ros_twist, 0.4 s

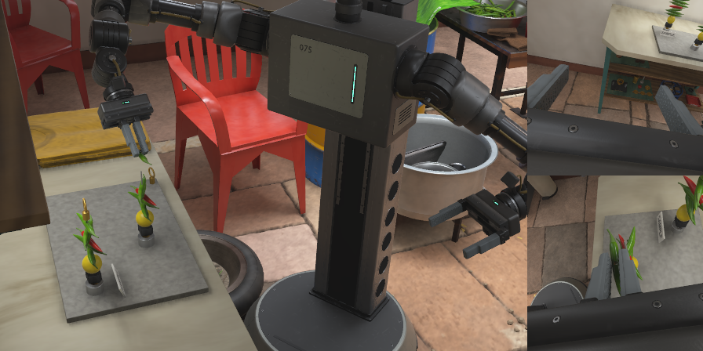R 573 -211 240, 30 69 -66, 91 -41 0, 11. L 397 458 195, 80 -52 -30, -55 -83 -5, 110. Camera 1588 829 1040, -70 -49 -52, -58 81 2

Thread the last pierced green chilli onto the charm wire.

right_twist: {linear: {x: 0.006, y: 0.009, z: 0.000}, angular: {x: 0.00, y: 0.00, z: 0.00}}
right_gripper: {position: 0.008}
left_twist: {linear: {x: 0.000, y: 0.000, z: 0.000}, angular: {x: 0.00, y: 0.00, z: 0.00}}
left_gripper: {position: 0.110}
